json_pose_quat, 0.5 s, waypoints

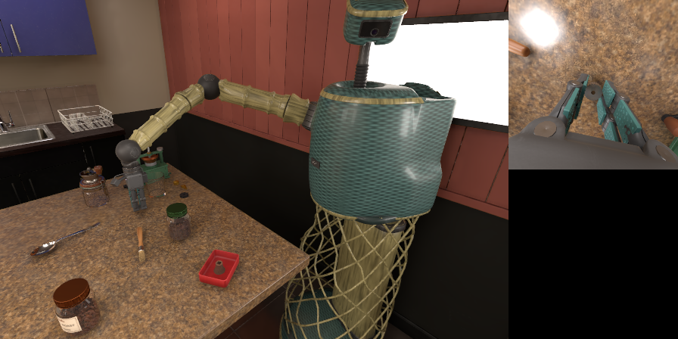R 876 -222 46, 1 0 -100, 24 -97 0, 27. Base. Camera 730 838 637, -29 -86 -41, -95 32 0
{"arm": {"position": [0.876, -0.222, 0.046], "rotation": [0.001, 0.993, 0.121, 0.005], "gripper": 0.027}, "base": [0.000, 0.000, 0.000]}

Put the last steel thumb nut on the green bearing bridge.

{"arm": {"position": [0.876, -0.231, 0.162], "rotation": [0.002, 0.909, 0.417, 0.003], "gripper": 0.000}, "base": [0.000, 0.000, -0.001]}
